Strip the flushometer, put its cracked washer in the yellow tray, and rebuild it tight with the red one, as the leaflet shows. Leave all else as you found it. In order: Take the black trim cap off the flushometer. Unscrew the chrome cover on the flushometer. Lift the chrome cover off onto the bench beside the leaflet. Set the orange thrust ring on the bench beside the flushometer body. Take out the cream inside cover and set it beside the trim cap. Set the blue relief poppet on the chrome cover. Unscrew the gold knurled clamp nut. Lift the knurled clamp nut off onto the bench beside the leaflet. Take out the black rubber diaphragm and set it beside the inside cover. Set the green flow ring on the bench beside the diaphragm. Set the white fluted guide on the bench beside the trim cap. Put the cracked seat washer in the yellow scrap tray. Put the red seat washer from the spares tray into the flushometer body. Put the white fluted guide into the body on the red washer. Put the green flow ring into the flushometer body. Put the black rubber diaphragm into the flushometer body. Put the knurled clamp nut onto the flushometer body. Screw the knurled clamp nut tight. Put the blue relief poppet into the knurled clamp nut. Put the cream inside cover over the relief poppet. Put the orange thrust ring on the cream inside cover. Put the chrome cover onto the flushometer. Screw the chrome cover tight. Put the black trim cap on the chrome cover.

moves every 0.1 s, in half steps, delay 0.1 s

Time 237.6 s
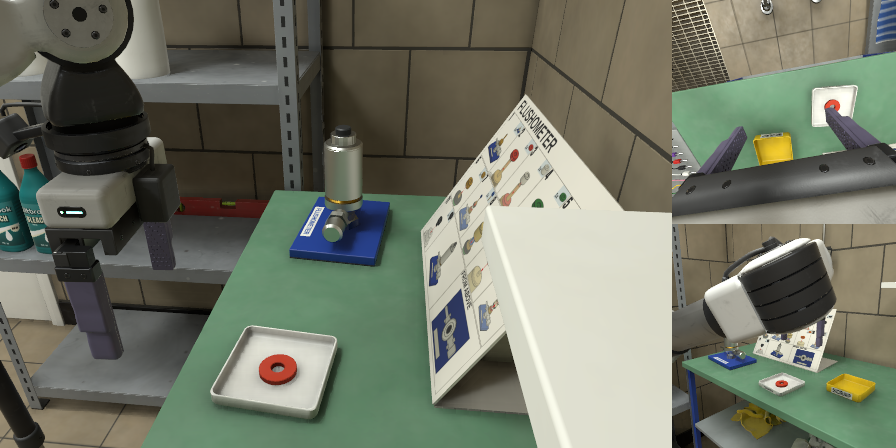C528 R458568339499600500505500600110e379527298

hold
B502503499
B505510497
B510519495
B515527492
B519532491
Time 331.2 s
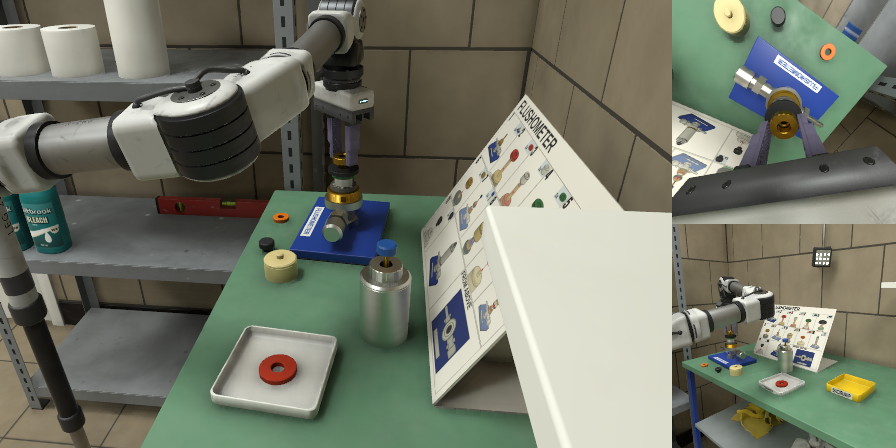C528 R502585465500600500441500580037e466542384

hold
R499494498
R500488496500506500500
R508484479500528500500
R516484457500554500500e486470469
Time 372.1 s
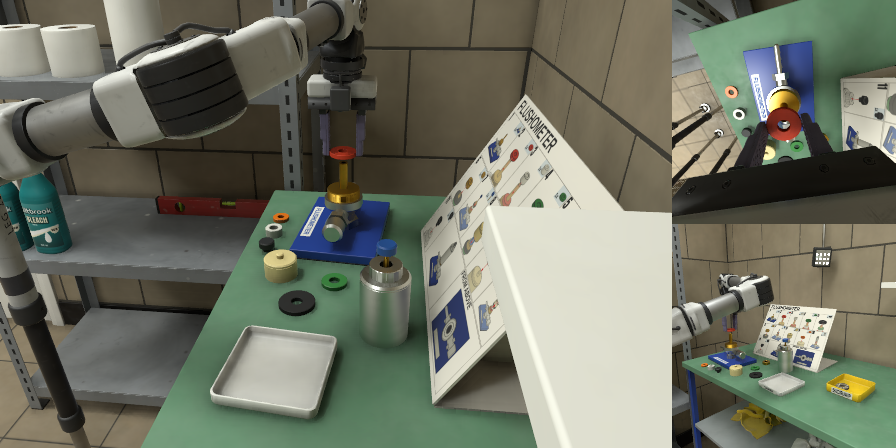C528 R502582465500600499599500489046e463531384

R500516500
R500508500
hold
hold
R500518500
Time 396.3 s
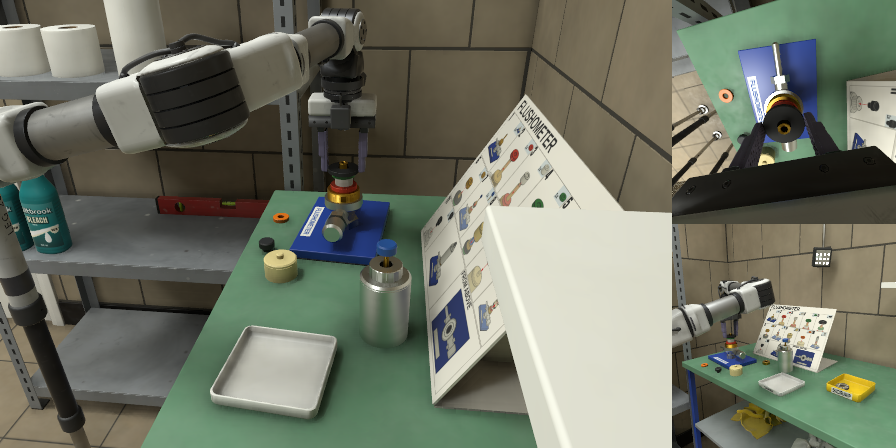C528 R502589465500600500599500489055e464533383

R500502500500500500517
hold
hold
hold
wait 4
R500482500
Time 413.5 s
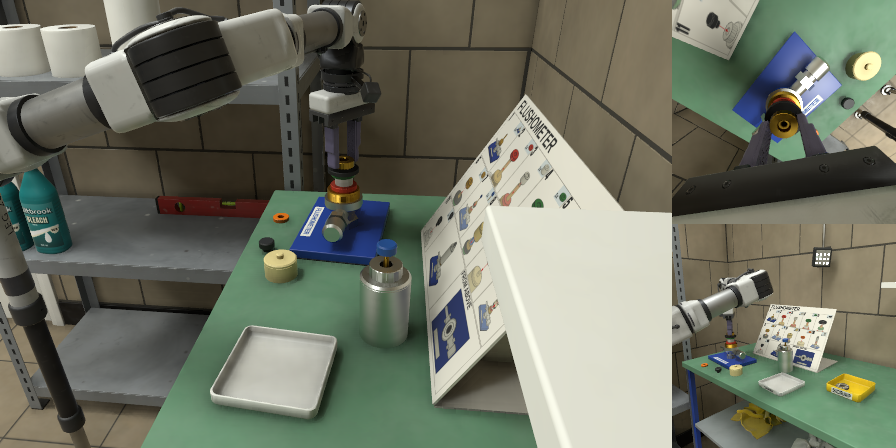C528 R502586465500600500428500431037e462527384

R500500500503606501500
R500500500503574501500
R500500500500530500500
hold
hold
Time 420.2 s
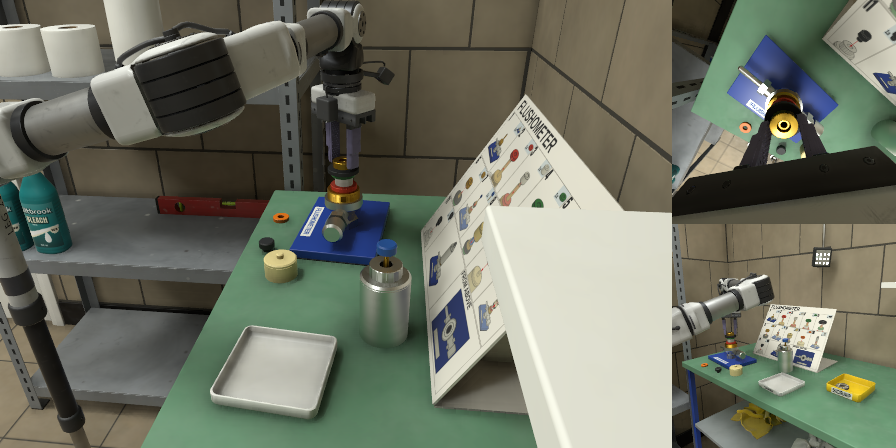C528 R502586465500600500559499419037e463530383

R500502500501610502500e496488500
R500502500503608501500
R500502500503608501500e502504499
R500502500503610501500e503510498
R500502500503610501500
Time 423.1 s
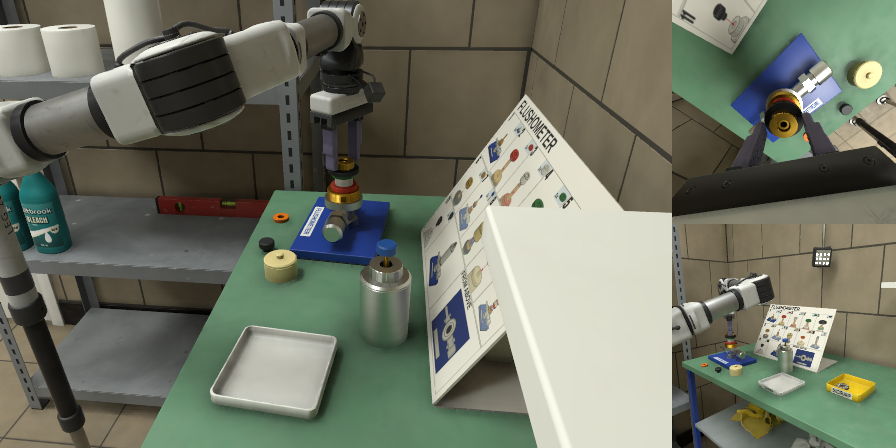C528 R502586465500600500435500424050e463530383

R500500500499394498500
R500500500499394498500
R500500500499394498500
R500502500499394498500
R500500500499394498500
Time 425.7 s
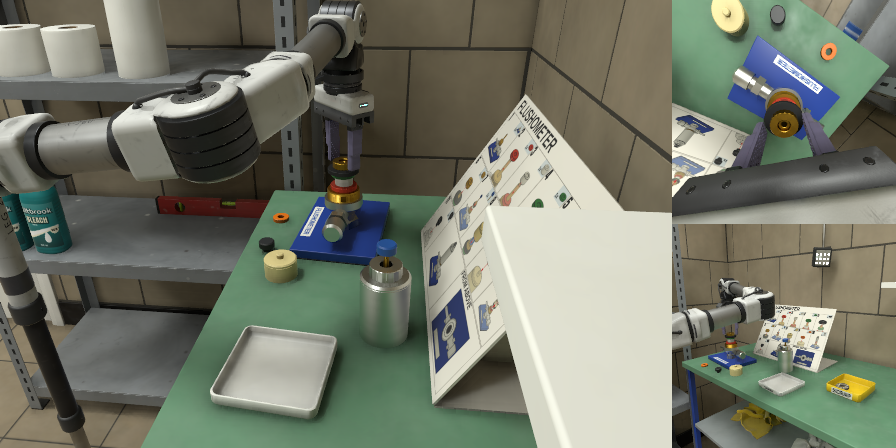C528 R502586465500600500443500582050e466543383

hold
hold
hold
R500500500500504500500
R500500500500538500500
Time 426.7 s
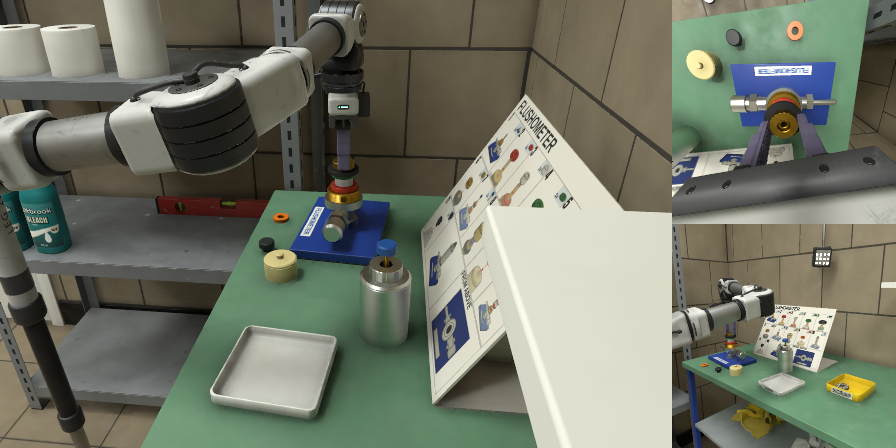C528 R502586465500600499510501599037e466540383

R500500500503612501500
R500500500502612499500
R500500500502612499500
R500500500502612499500
R500502500502612499500
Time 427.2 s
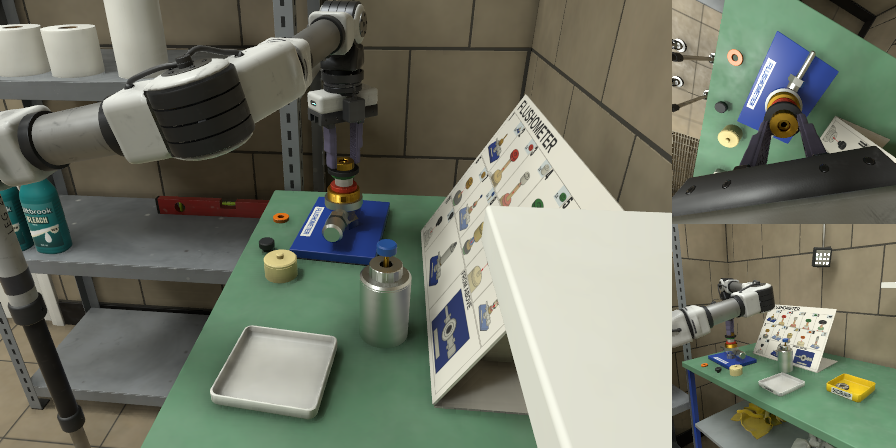C528 R502586465500600499591501542037e465536383

R500502500502612499500
R500502500500612500500
R500502500501612502500
R501502502501600502500
R501502502501584502500
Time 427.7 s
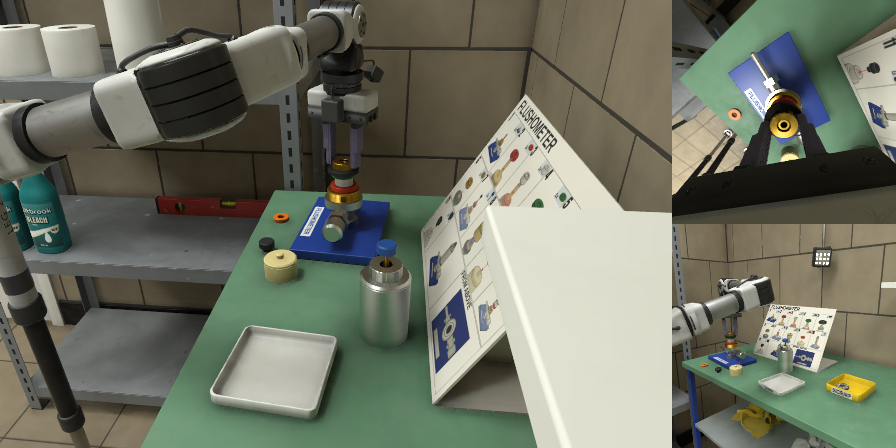C528 R502586465500600499582499443037e463531383

R501502502503570501500
R500502500502558499500
R500502500500546500500
R500502500501540502500
R501500502501532502500
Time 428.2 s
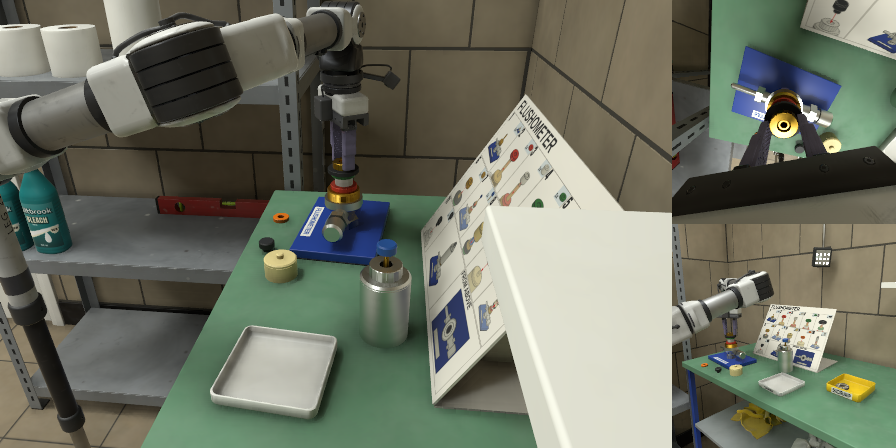C528 R502586465500600499534499406038e462528383

R501500502500526500500
R500500500500516500500
hold
hold
R498500501500508500500
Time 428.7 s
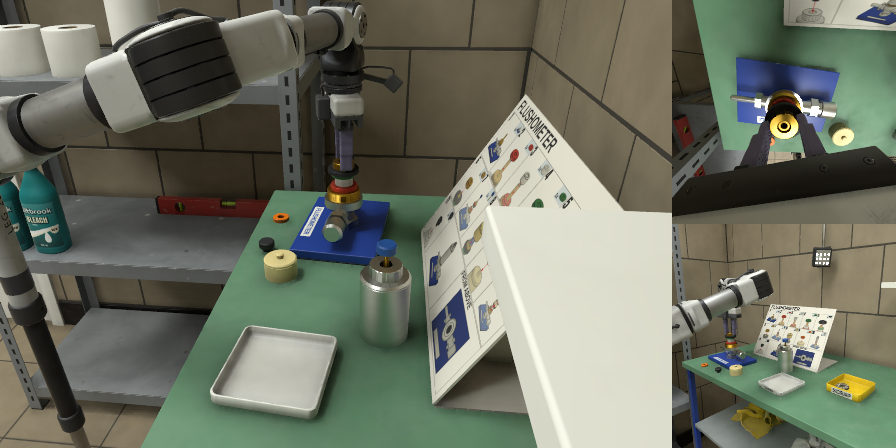C528 R503587465500600500516500401036e462527384

R498500501500514500500
R498500501500516500500
R498500501500514500500
R498500501501510502500
hold
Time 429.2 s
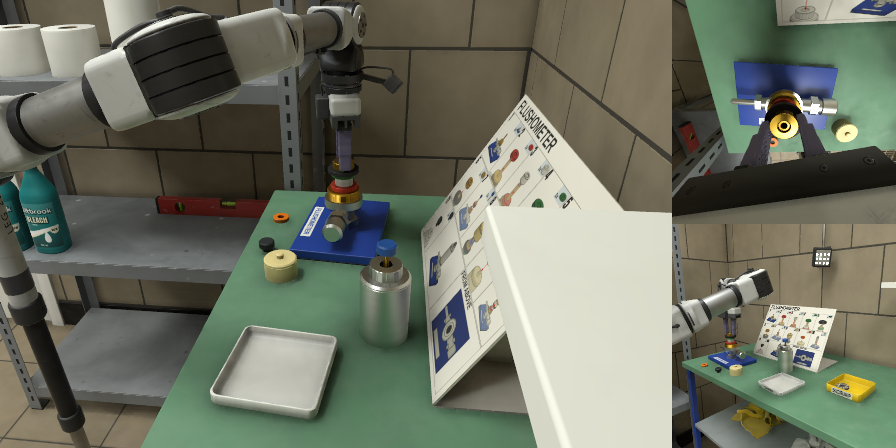C528 R502587465500600499508499400036e462526384

hold
R498500501500504500518
hold
hold
hold
R500500500
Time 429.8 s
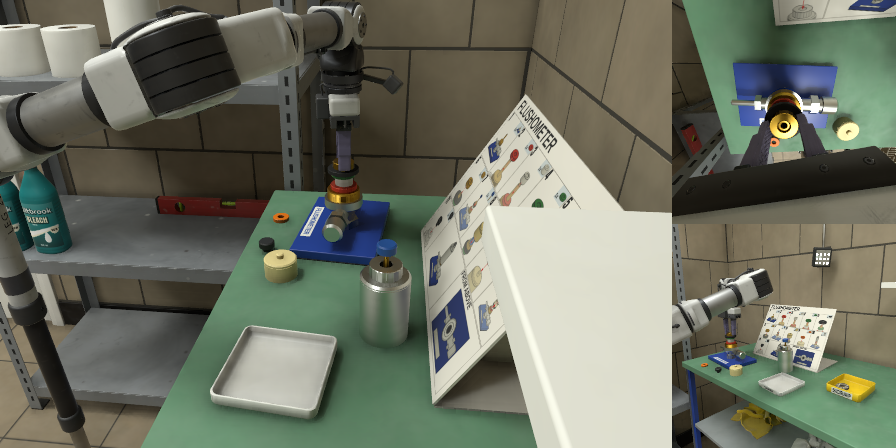C528 R502587465500600499505499400043e462526384

hold
hold
hold
R500490500
R501476497500496500492
R503456482500480500500
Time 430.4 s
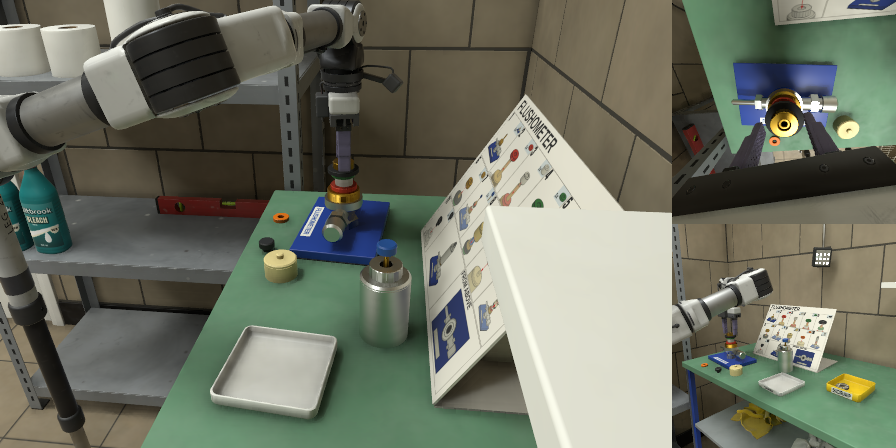C528 R502585465500600500505500400054e462526384

R506442459500464500500
R511444433500454500500
R514460415500450500500
R516474404499448498500
R517484401499448498500
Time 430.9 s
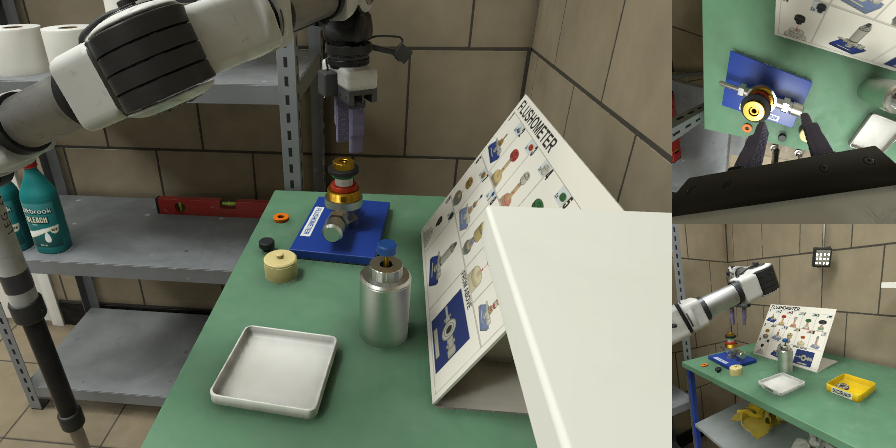C528 R505573449500600500541500409046e457523374

R517492401498448501500
R516498399498450501500
R516500399498450501500
R516504399499448498500
R519508400499448498500
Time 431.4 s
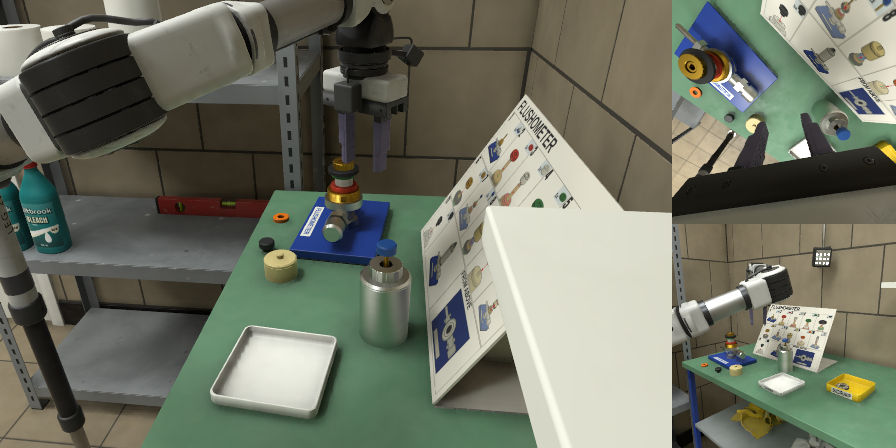C528 R510571422500600500578500438046e450526357

R517512401498448501500
R515518402498448501500
R514522407497452499500
R513526429499460498500
R510528454500470500500
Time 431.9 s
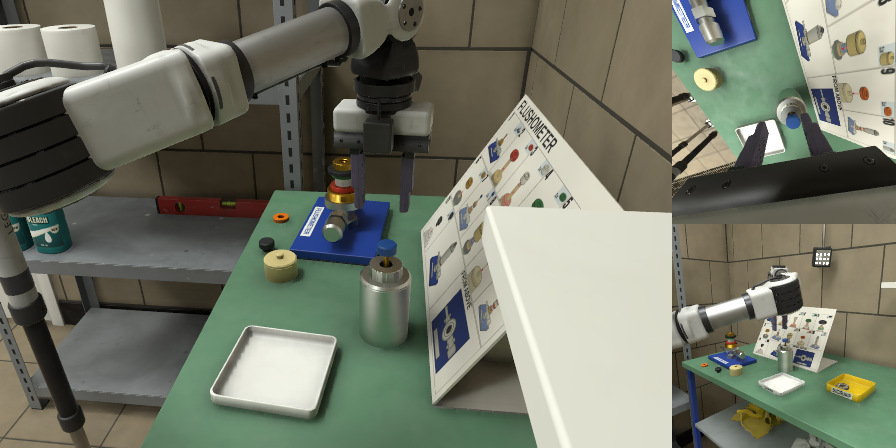C528 R514575397500600500598500479046e443533344

R504522476498484501500
R500514493
R500506500
hold
hold
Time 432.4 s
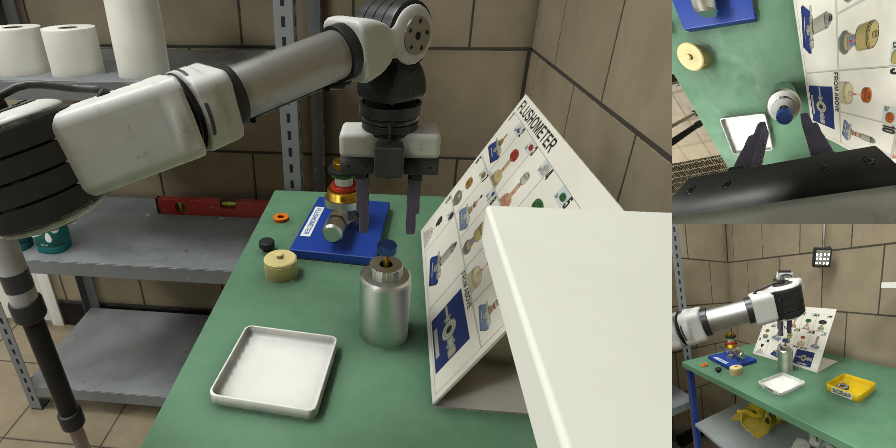C528 R515580392500600499599500489046e441536342

hold
R500518500
R500534500
R500534500
R500522500
R500512500
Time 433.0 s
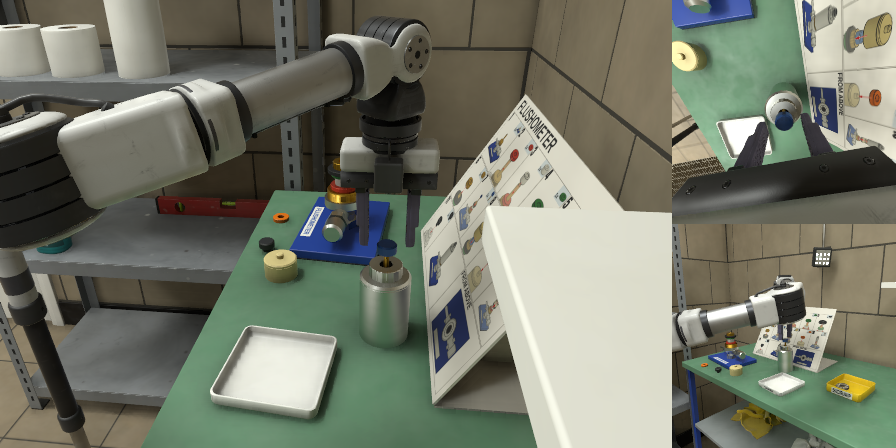C528 R515585392500600499599500489046e441539341

hold
hold
R500500500500500500468
hold
hold
hold
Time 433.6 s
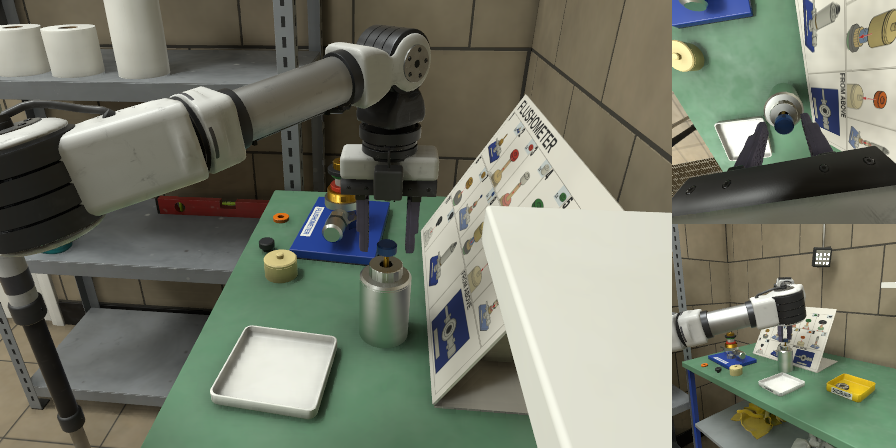C528 R515587392500600499599500489041e441539341

hold
hold
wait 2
R500478500
R499458505
R494452529
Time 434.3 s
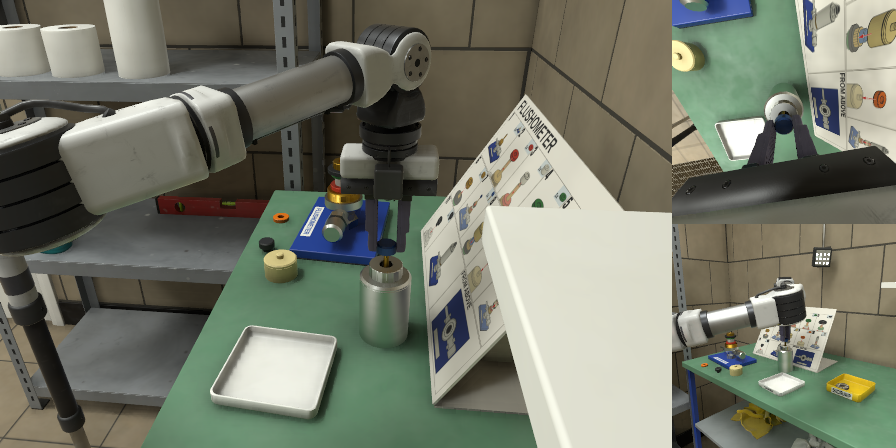C528 R515585392500600499599500489024e441539341

R489458556
R487464583
R484470601
R482476609
R482478609
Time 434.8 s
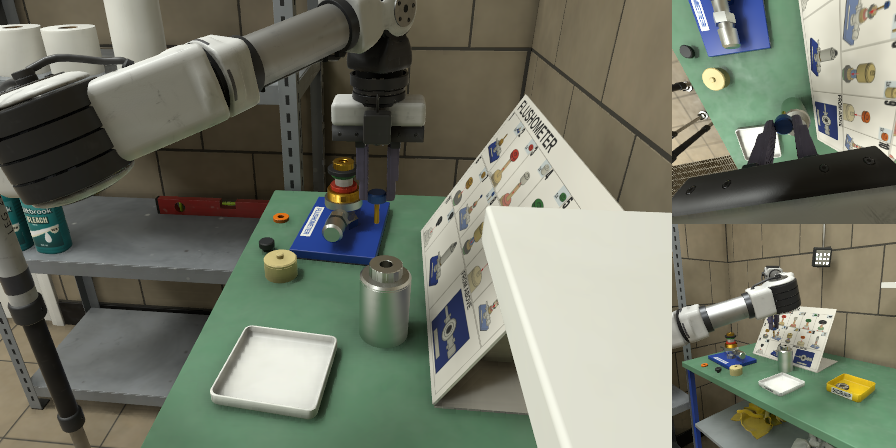C528 R512574409500600499599500489024e446532349

R482482609
R480486610503500501500
R480488610e536498567
R482490609e535496573
R483494611
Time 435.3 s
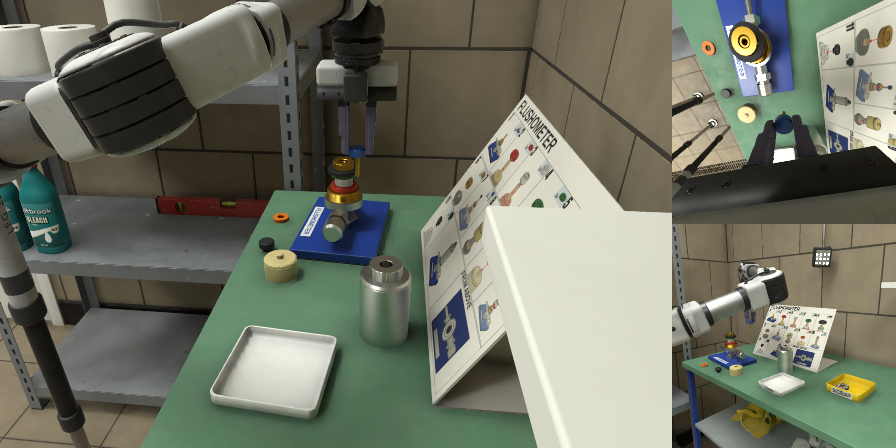C528 R507569438500600500599500489024e456528366

R483498606
R484510589
R489520567
R496528535
R499530510
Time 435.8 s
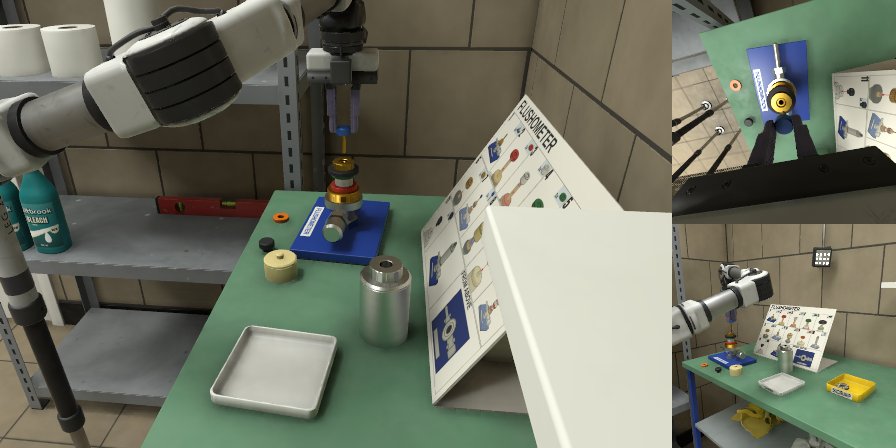C528 R502571464500600499599500489024e462528384

R500526500
R500518500
R500508500
hold
hold
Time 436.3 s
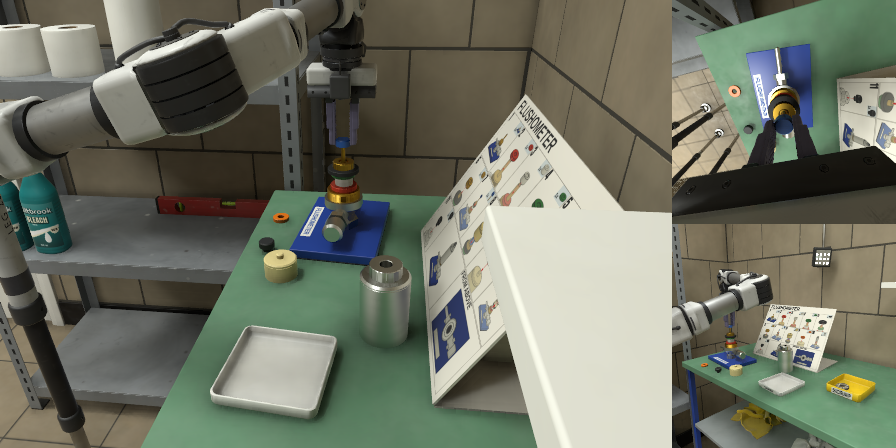C528 R502577465500600500599500489024e463530384

R500520500
R500538500
R500538500
R500526500
R500514500
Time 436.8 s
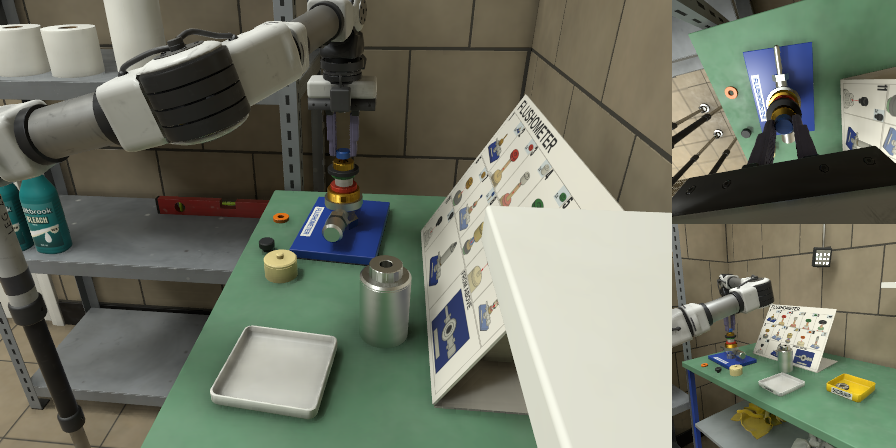C528 R502582465500600500599500489024e464533383

hold
hold
R500504500500500500518
hold
hold
hold
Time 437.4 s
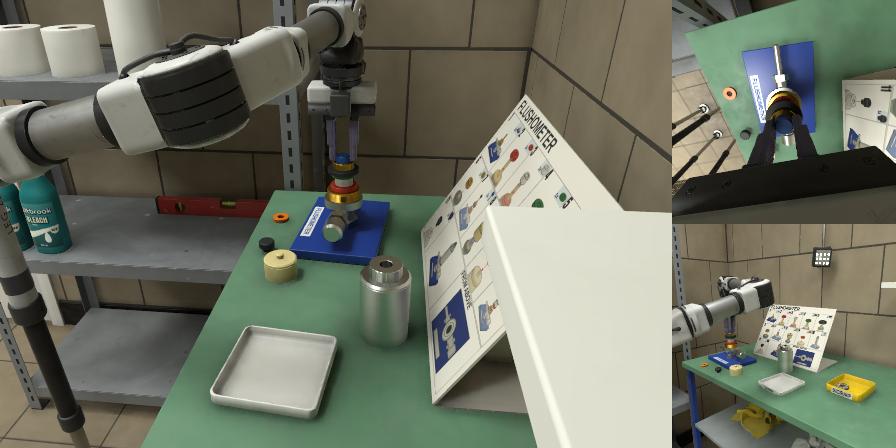C528 R502584465500600499599500489025e464534383

hold
hold
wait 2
R500486500
R498476497500500500532
R487476482
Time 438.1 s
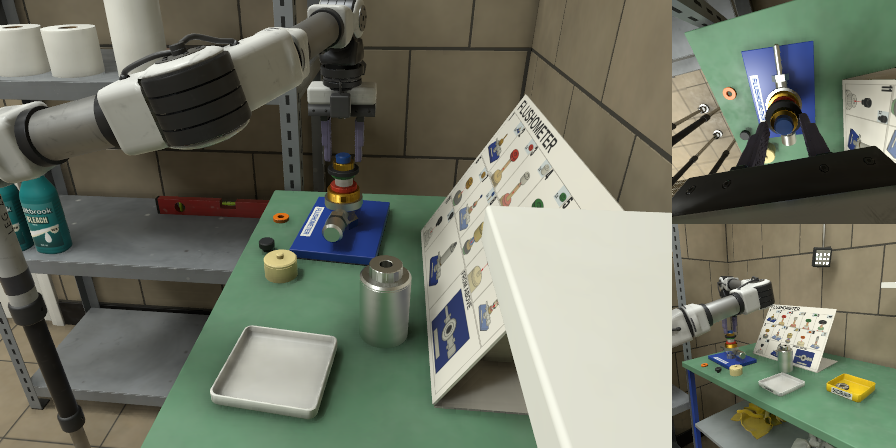C528 R502583465500600500599500489042e464533383

R474486464
R460502445
R447520432
R444532427
R444540427
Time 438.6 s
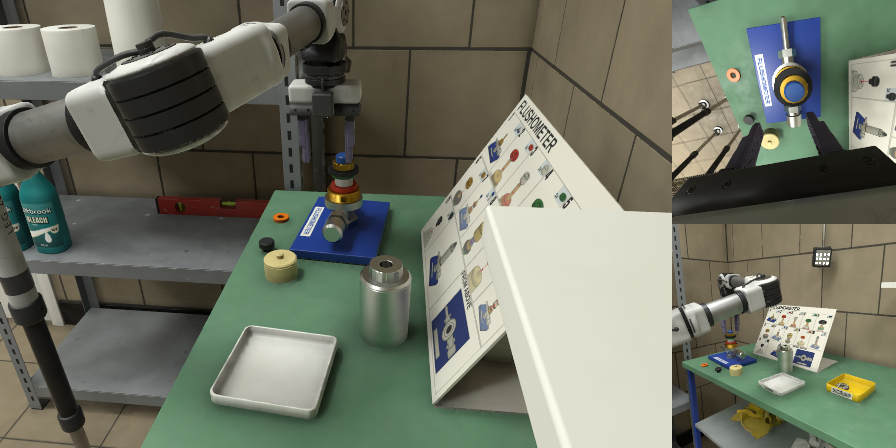C528 R496581456500600500599499489060e459532370

R448546429
R449552431
R452558436
R457562444
R471558464
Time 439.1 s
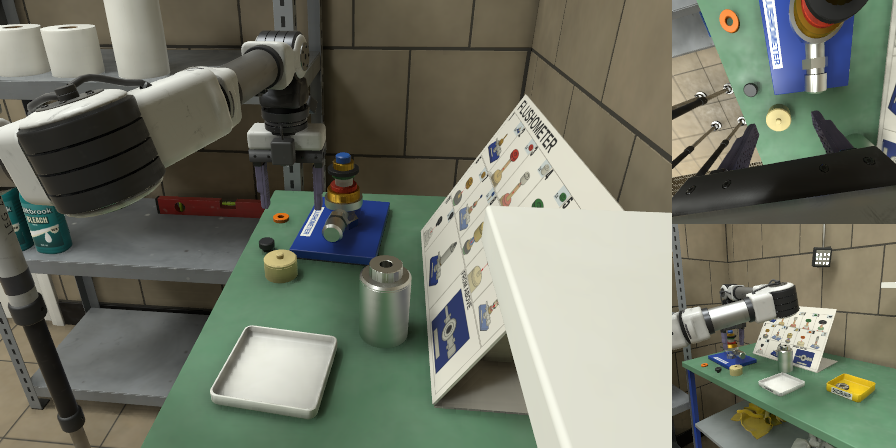C528 R480594435501600500599500489074e449537350

R485548479
R494532490
R499518498
hold
R500502500
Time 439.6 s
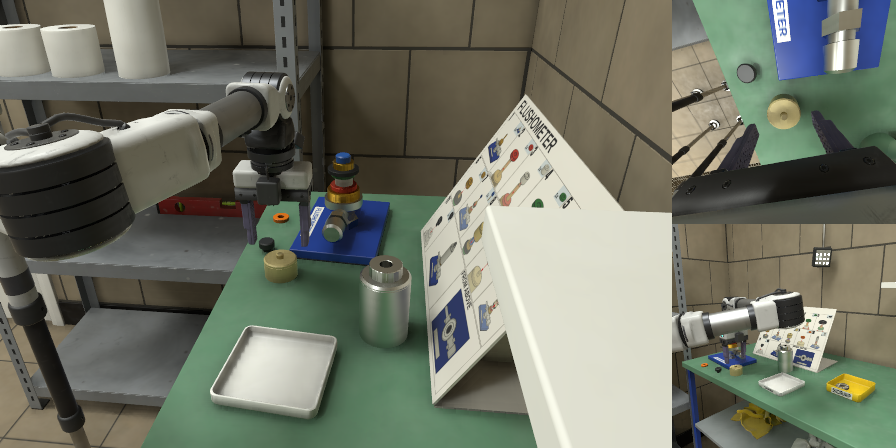C528 R476605429500600500599500489074e445543344

hold
hold
R501526502
R501552502
R500554500e505532501
